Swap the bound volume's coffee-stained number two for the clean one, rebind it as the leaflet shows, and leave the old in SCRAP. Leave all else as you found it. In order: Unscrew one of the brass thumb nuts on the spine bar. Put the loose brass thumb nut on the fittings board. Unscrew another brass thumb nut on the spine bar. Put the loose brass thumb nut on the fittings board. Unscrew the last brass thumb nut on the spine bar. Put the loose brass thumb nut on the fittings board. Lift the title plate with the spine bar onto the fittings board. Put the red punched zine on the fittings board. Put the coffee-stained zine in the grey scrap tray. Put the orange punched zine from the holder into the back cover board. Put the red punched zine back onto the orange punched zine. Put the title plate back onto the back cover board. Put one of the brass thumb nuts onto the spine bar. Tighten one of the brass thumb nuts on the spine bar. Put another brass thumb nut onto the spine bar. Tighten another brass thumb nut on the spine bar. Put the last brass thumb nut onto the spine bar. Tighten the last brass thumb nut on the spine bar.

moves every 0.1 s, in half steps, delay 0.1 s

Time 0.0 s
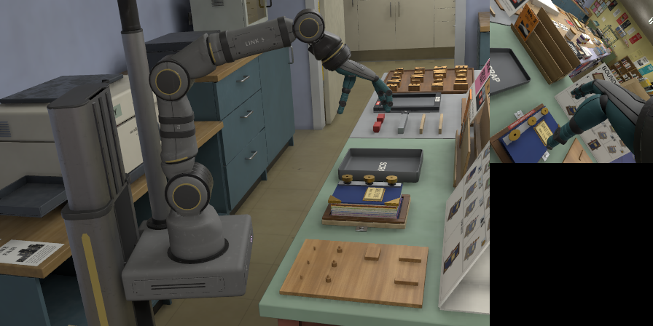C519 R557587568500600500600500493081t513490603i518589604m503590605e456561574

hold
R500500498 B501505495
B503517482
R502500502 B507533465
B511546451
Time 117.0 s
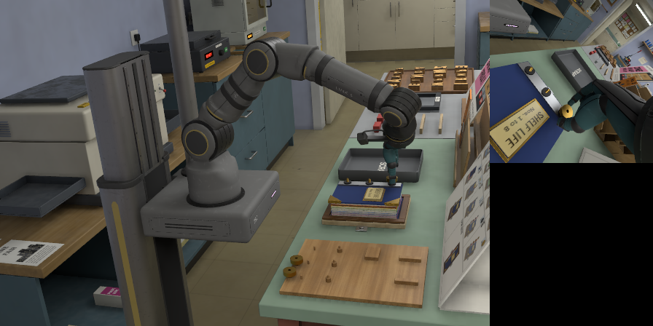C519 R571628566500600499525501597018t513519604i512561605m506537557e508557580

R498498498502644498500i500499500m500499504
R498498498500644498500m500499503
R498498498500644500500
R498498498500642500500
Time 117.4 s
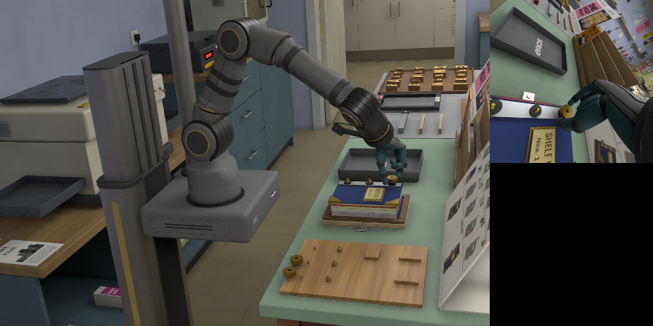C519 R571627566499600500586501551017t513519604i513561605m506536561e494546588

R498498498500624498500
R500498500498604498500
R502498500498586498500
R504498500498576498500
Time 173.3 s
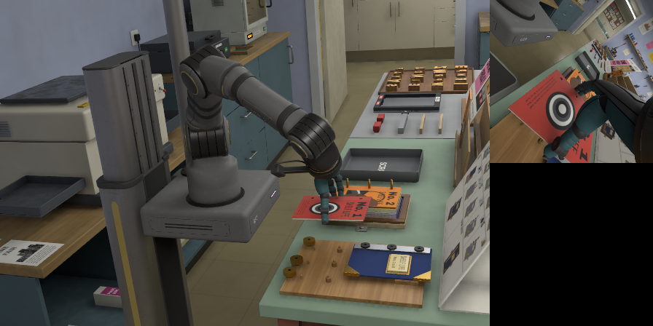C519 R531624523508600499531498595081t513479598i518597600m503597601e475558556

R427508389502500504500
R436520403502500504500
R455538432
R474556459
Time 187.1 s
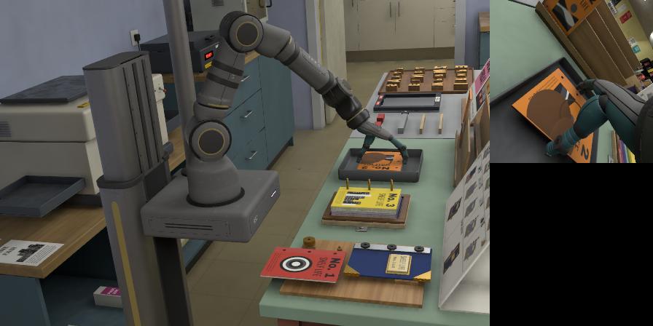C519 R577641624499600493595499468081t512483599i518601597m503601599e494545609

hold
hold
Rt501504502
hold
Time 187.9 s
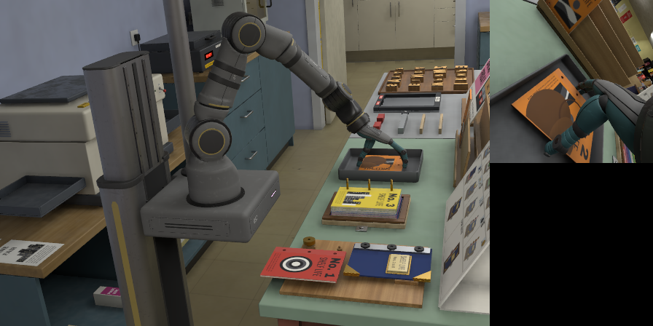C519 R577642624499600493595499468081t513482599i518601597m503601599e496545609

Rt499498498i500502498m500502498
Rt499496498i500503498m500503498
Rt501495497i500502499m500503498
Rt501495497
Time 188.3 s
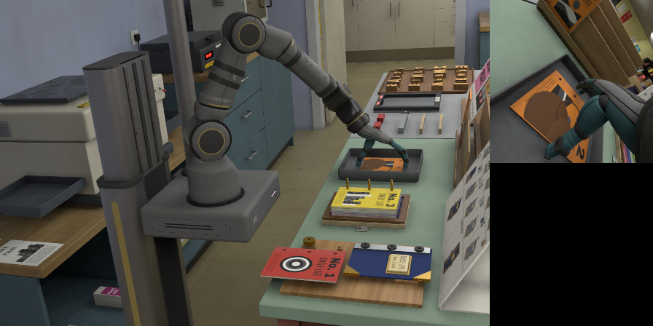C519 R577642624499600493595499468081t512479597i518604595m503604597e496545609

hold
Rt500498498
Rt500499499
R500490498
R500472498
R500448498
R500422498
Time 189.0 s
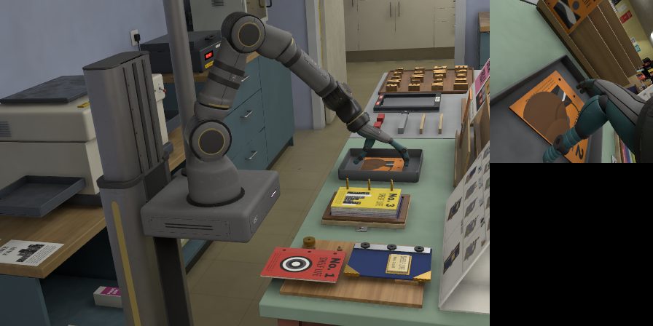C519 R577641624499600493595499468081t512475594i518604595m503605596e495545609

R500408500
R500400500
R500408500
R500426498
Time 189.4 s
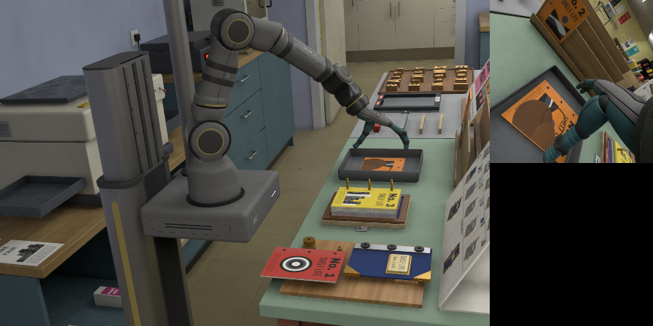C519 R577629624499600493595499468081t512475594i518604595m503605596e489542607

R500450498
R500472498
hold
hold
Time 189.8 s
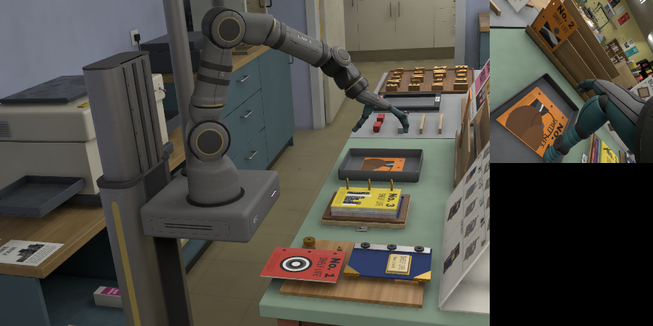C519 R577619624499600494595499468081t512475594i518604595m503605596e484541606

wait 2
Ri500499501
Rt500503503i500496504m500498502
Rt501508506i500491507m500493505
Rt501512508i500487508m500488508
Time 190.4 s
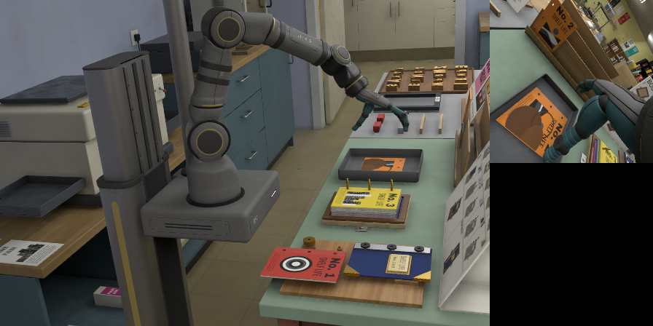C519 R577618624499600493595499468081t512475595i518603596m503605596e484541606

Rt500512506i500488506m500487507
Rt500508504
hold
hold
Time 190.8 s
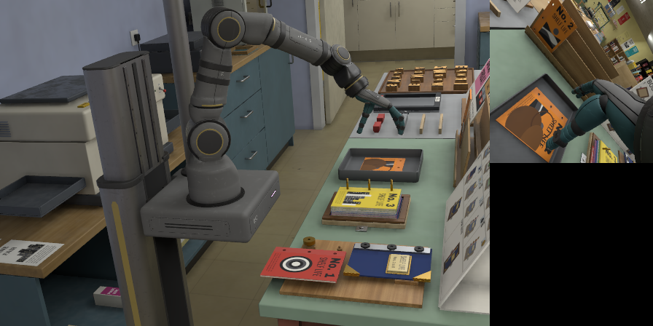C519 R577618624499600493595499468081t513488603i518590604m503591604e484541606

hold
R508494504514502497500t500506501i500491501m500493500
R514486509528506491500t500511501i500485501m500488500
R525476517551508484500t500513501i500486501m500487501
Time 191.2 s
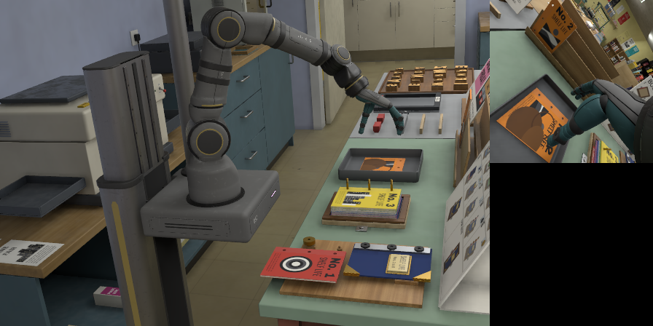C519 R577618624500600496595499467080t513492604i518584605m503586605e484541606

R531468525567510479500t499513500i500488500m500487500
R537464530579512475500t499512500i500488500m500488500
R541462530583512474500t500512500i500489500m500488500
R541466524575512475500t500512500i500488500m500488500
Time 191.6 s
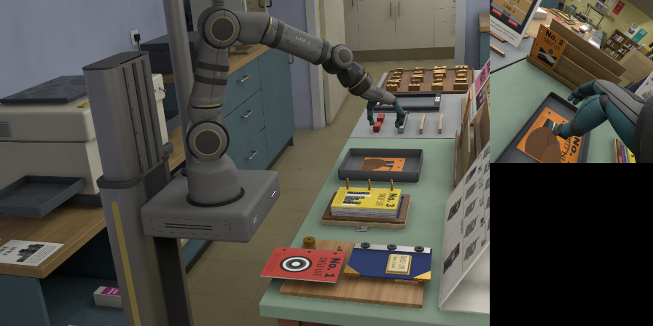C519 R582614630510595530593502463048t512508604i518567605m503570605e482540604

R539472518565512479500t500511500i500495500m500488500
R535478514555510482500t500510500i500494500m500495500e519504469
R536486512551510484500t500503500i500496500m500495500
R540490508549508484500t500503500
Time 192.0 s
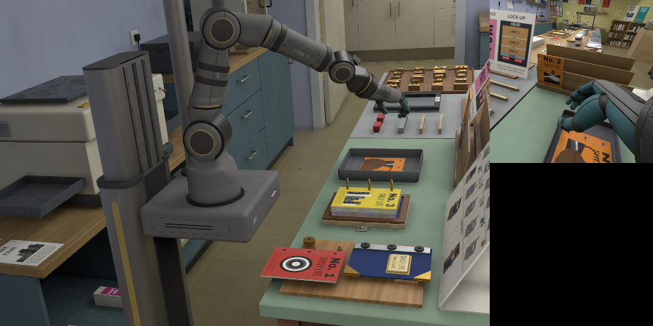C519 R588609634522577560591506459026t512520605i518559606m503559605e483540602

R546488504551510484500t500502499i500497499
R554482498553510482500t500502500i500499500e570578321
R577478487559510479500t500503500i500498500m500499500e586622306
R601484476563510477500t501506499i500496499m500498499e600668318
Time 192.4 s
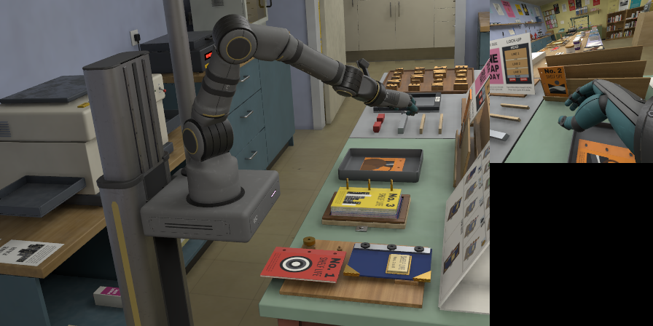C519 R595608636530557576590510457021t513522604i518555605m503556605e491545584

R622500461561510479500t501500500i500501500m500499500e602692356
R630516454555510482500t500499500m500501500
R622528457545508486500
R611530469537506488500m500501500
